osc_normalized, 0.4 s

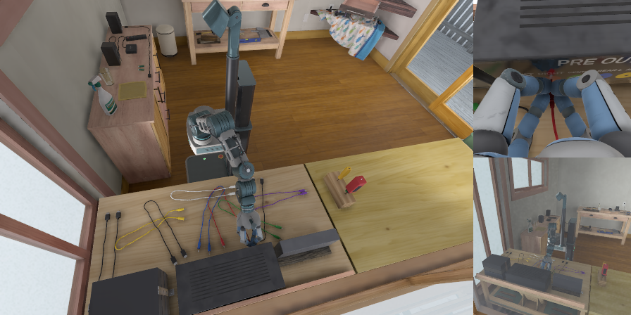R -35 771 88, 2 69 -72, 69 -53 -49, 10, tips 0 -12 153, 9 0 152, 0 17 156, -17 0 156. Base. Camera 140 970 1083, -18 -54 -82, -97 22 7

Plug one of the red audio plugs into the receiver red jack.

[0.005, 0.050, -0.006, 0.000, 0.000, 0.000, 1.00, 0.000, -0.048, 0.030, 0.071, 0.000, 0.045, 0.000, 0.058, 0.043, -0.063, 0.000, 0.044, 0.000, 0.000, 0.000]
